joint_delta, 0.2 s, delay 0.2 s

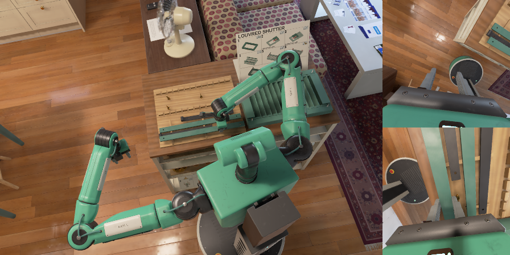R joints 102 31 -115 123 -92 69 17, 441 -98 70, 0 -1 -100, 96 -30 0, 29. L joints 99 82 -78 122 -77 107 42, 424 421 269, 0 0 -100, -1 -100 0, 52. Torso joints 609. Base. Camera -218 244 1504, 45 -12 -88, -43 -90 -10

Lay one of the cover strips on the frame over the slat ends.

R554615493530540528397471 L500499500500500500501500 B500500500
